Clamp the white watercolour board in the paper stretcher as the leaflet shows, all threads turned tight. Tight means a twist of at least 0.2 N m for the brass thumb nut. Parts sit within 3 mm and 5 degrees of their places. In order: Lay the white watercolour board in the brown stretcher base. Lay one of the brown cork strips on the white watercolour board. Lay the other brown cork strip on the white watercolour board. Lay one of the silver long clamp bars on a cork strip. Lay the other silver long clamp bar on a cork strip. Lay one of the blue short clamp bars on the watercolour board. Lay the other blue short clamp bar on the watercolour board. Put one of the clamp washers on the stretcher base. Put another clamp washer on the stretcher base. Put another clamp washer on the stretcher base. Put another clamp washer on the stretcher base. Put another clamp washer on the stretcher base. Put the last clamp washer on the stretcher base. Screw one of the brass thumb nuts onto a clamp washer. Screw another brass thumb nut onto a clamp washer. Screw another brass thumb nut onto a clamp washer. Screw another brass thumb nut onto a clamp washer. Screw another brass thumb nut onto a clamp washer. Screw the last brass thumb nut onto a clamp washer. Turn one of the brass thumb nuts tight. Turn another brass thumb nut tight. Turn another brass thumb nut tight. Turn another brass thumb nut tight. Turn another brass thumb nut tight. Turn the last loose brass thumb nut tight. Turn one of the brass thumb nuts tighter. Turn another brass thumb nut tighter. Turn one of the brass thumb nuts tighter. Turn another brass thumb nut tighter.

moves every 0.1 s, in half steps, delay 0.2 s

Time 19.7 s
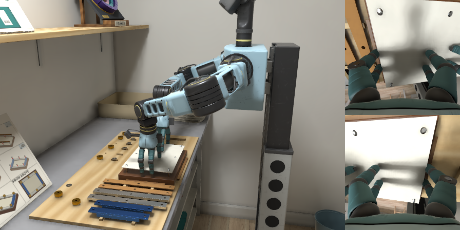C517 R487628570496599484521516596090t519446631i519552632m481552632r481446631e516569650 L479628528504599516522483596091t519554631i519447631m481447632r481555631e521548462

Ri500488501
R504498500i500489501m500487501 L502500502i500513501m500510501
R506498506m500488501 L500500496
R508498512i500490501 L500498490i500512501m500509501
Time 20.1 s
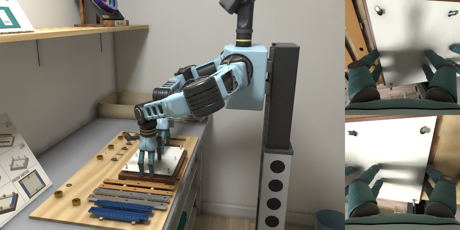C517 R487630570497599484522516596090t519446631i519552632m481552632r481446631e516570650 L479630528504599516522483596091t519554631i519447631m481448632r481555631e521549463

R507496514i500492501m500491501 L498496488i500510501m500507501
R506484512i500496501m500494501 L498484490i500507501m500504500
R506468508i500499500m500498500 L500470492i500503501m500501500
R504446506i500503500m500502500 L502446496i500499500m500494499
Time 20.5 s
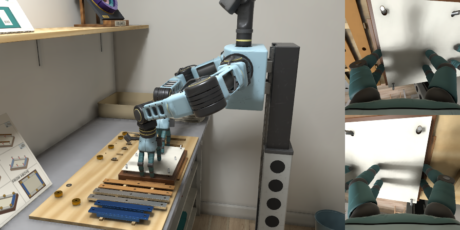C517 R487630572497599483522517596083t519446631i519546632m481546632r481446631e516570652 L478630527504598517522483596084t519554631i519454632m481453632r481555631e522549462

R504432504i500508499m500504500 L502432498i500496500m500491499
R502434504i500509499m500508499 L500434498i500492499
R504448504m500509499 L500448500i500491499m500495499
R502466502i500504499 L502466500
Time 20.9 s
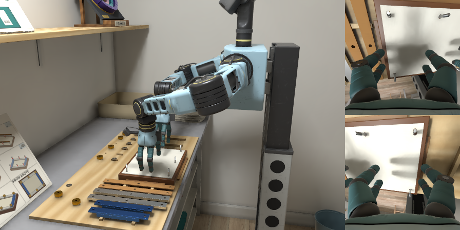C517 R488622573496598483522517596085t519446631i519547633m481545633r481446631e516567654 L478623525503598517522482596083t519554631i519455633m481451632r481555631e525547460

R502478502m500504499 L502478502
Rm500502499 Li500498499
hold
Ri500501500
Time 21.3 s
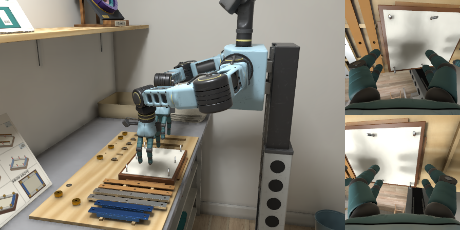C517 R488615573496598483521517596091t519446631i519553631m481553632r481446631e515564655 L478615525504598517522483596091t519554631i519447632m481446631r481555631e526546460

Rt500505500i500495500m500494500r500506500 Lt500494500i500505500m500506500r500494500
Rt500511500i500489500m500488500r500512500 Lt500488500i500512500m500512500r500488500
Rt500511500i500489500m500488500r500512500 Lt500488500i500512500m500512500r500488500
Rt500503500i500499500m500499500r500501500 Lt500498500i500503500m500504500r500496500
